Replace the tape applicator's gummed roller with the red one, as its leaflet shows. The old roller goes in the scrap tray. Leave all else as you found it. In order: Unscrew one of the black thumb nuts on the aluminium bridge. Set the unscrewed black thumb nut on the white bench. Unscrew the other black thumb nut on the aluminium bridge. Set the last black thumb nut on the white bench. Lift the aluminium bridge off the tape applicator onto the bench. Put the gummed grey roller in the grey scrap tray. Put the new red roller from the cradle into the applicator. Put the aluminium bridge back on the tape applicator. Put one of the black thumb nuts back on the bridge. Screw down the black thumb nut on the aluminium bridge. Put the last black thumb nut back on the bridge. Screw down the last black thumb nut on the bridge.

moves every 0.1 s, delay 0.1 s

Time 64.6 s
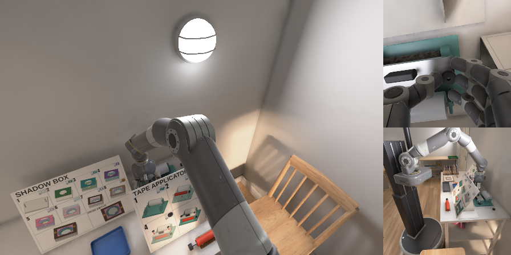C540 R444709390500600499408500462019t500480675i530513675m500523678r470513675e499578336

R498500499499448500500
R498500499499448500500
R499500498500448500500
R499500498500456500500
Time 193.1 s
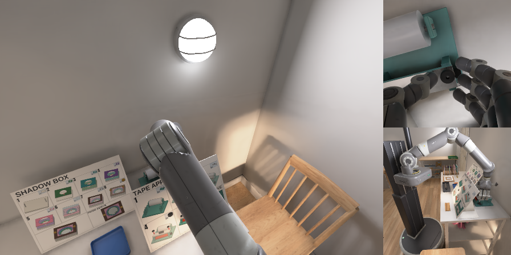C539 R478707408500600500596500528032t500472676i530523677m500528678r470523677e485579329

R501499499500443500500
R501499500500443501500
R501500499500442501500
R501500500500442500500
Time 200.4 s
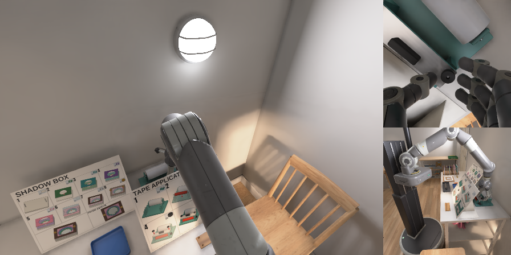C539 R479707408500600500523500597032t500471676i530526678m500527678r470526678e496576333

R500499500500443500500
R501499500500442500500
R501500500500442501500
R501500500500443500500
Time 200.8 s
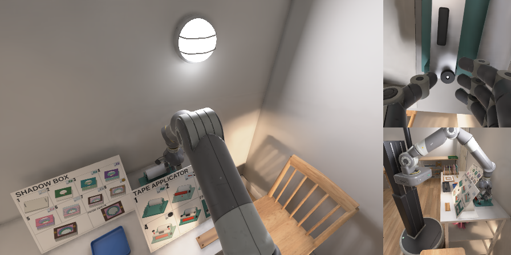C539 R479707408500600500439500579032t500471676i530526678m500527678r470526678e504574337

R500500500500443500500
R500500500500444500500
R501501501500446500500
R500501501500446500500
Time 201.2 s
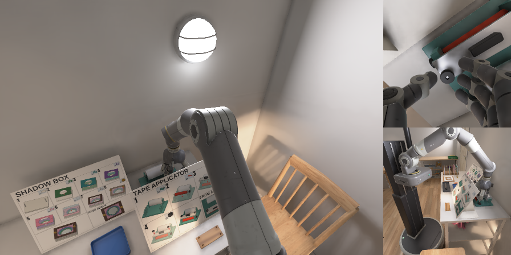C539 R479707408500600500400500504032t500471676i530526678m500527678r470526678e513575340

R500502500500445500500
R500502500500445500500e511505505
R500502500500446500500
R499502500500447500500
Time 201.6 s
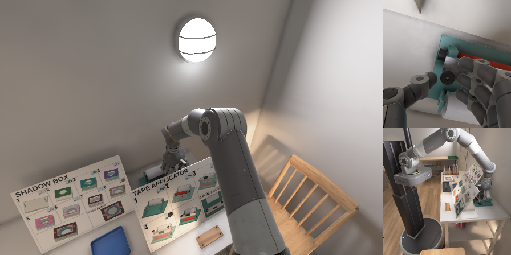C539 R479708408500600500431500428032t500471676i530526678m500527678r470526678e519577343

R500502501500447500500
R500501501500461500500e514507506
R499501500500484500500
hold
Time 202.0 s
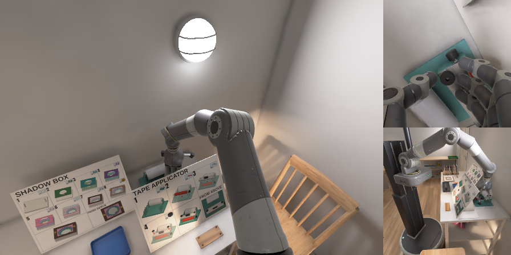C539 R479709408500600500490500401032t500471676i530526678m500527678r470526678e525580345

hold
Rt500501500i500499500
Rt500505500i500495500m500491500r500492500
Rm500489500r500491500
Rt500505500i500495500m500495500r500496500
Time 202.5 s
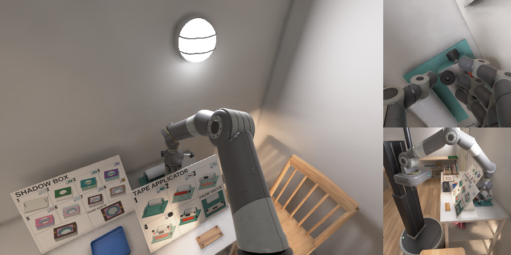C539 R478709408500600500490500401030t500472676i530525678m500526678r470525678e526580346

Rt500505500i500495500m500501500r500496500
Rt500501500i500495500
Rt500503499i500499500m500495499r500499500
Rt500507497i500498499m500491498r500497499
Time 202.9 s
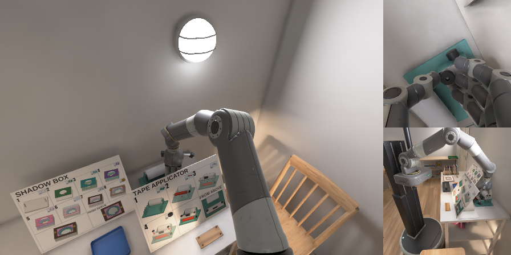C539 R479709409500600500490500401023t500477676i530518678m500523679r470518678e526580346

Rt500512495i500496498m500489497r500495498
R501500500500514500500t500513495m500489497
R501500499500536500500t500513495i500496498r500495498
R500500499500549500500t500512496m500488496r500497499
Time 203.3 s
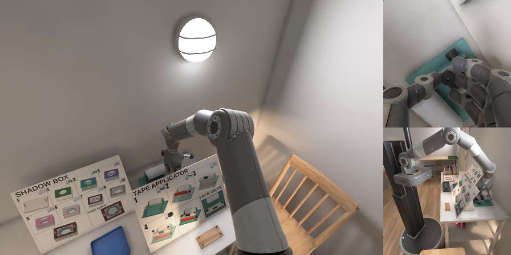C540 R479709409500600500473500404020t500479675i530515676m500522679r470514676e525580345

R500500499500552500500
R500500498500553500500i500499500m500487496
R499500498500555500500
R499500499500556500500
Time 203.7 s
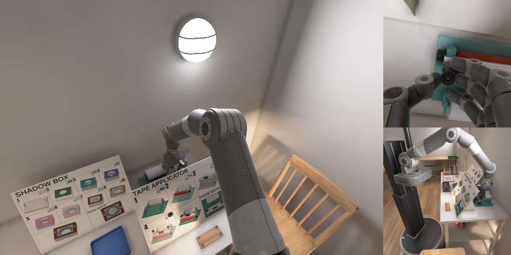C539 R479709408500600500407500463019t500479675i530513676m500522679r470511675e518577343

R499500499500555500500
R499500499500555500500
R498500499500555500500
R498500499500555500500
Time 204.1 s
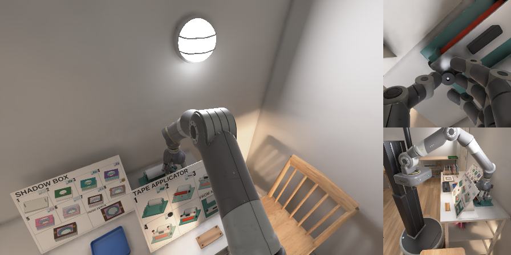C539 R479709408500600500411500546019t500479675i530513676m500522679r470511675e511576340

R498500499500556500500
R498500500500556500500
R498500500500555500500
R498500500500555500500
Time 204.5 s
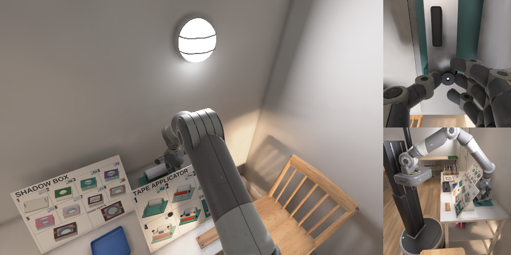C539 R479709408500600500467500594019t500479675i530513676m500522679r470511675e505575338

R498500500500555500500
R498500501500555500500
R499500501500555500500
R499500501500555500500
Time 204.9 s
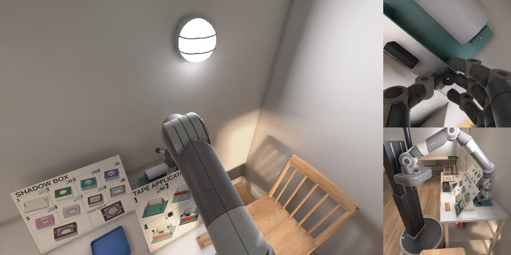C539 R478709408500600500549500587019t500479675i530513676m500522679r470511675e496576334

R499500501500555500500
R499500501500556500500
R500500501500556500500
R500500501500555500500i500499500m500485495
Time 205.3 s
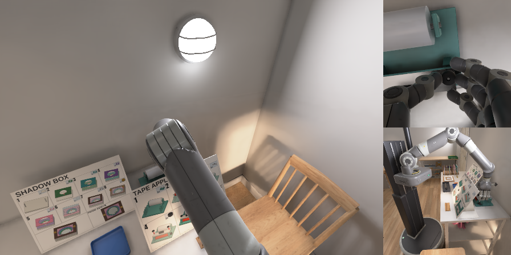C539 R478709408500600500598500520019t500480675i530513676m500523679r470511675e487579330

R500500501500555500500
R501500501500555500500
R500501498500556500500e478515489
R500501498500556499500m500484495r500499500
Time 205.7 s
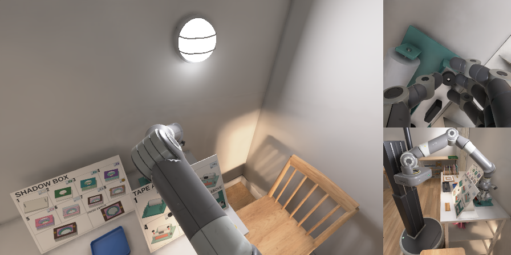C539 R478709409499600500579501439019t500481675i530512676m500523679r470511675e479584327

R501501499500556500500
R501501499500545500500
R503501500500523500500
hold
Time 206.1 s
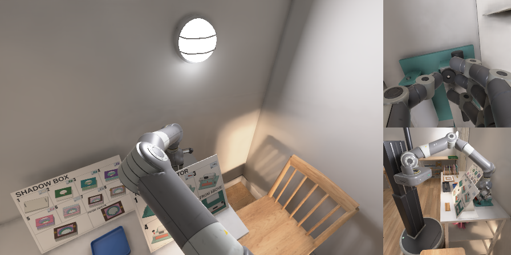C539 R478709409500600501519501402018t500481675i530512676m500523679r470510675e471591323

hold
hold
R501501499t500505498m500491497
Rt500501500m500499500
R501500499t500499500i500501500m500501500r500501500
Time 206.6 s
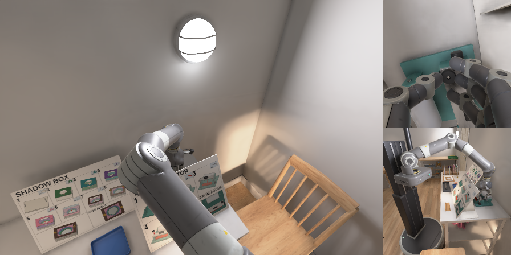C539 R478709409500600501518501402019t500481675i530512676m500523679r470510675e471591322

R501498500t500497500i500503500m500503500r500503500
R501490500499499500500t500496499i500505500m500504499r500505500
R502478501499496500500t500493500i500510501m500506499r500511501
R506465508500480500500t500488501i500516502m500509499r500517502
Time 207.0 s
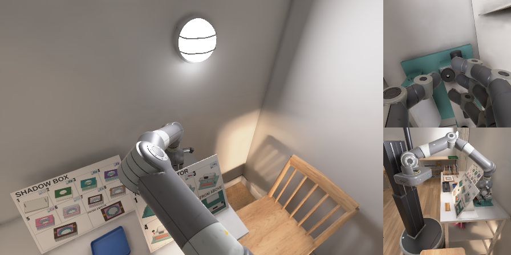C540 R478704409500600500520500402027t500476675i530517676m500527679r470515675e472588322

R510456514500463499500i500514502m500506499r500516502
R513452519500453500500i500510502r500511502
R513453519500451500500i500505501r500506501
R511460516500458500500t500498500
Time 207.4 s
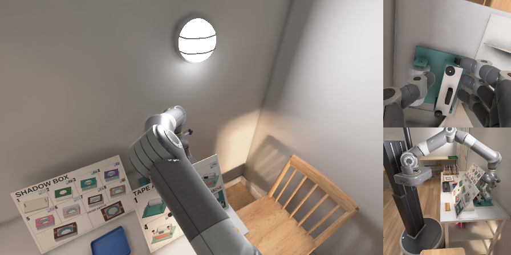C539 R483686415500600501570501428042t500467676i530530678m500533678r470530678e480578324

R508470512499468500500i500502500
R505481508499479500500
R503490505500489500500
R502497502500496500500
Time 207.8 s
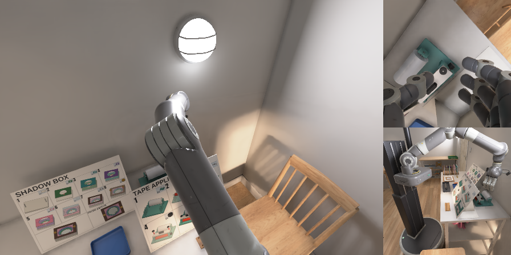C540 R486675420500600500593500464044t500466676i530532678m500533678r470532678e489572326

R500499500
hold
hold
hold
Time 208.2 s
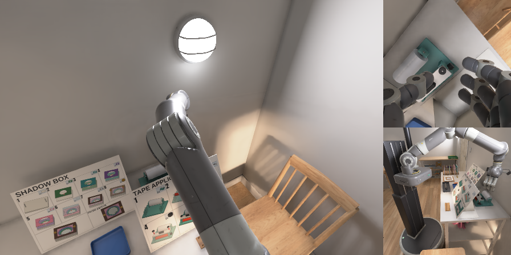C539 R486674420500600500594500466044t500466676i530533678m500533678r470532678e490571327

hold
hold
hold
hold
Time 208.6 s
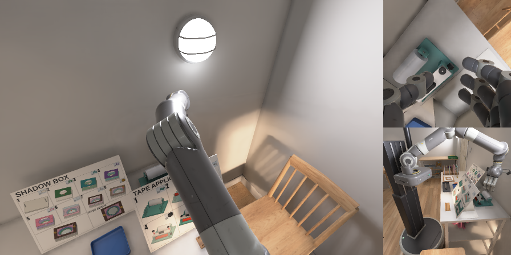C539 R486674420500600500594500466044t500466676i530533678m500533678r470532678e490571327

done
